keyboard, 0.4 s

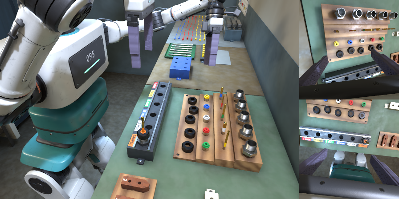R -26 252 611, 0 100 0, -25 0 -97, 128. L 239 373 804, -8 92 -38, -10 -39 -92, 128. Base. Camera 581, -1 57 82, 100 2 0

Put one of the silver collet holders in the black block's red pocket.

L> d28 r10 s27 i12 e3 l5
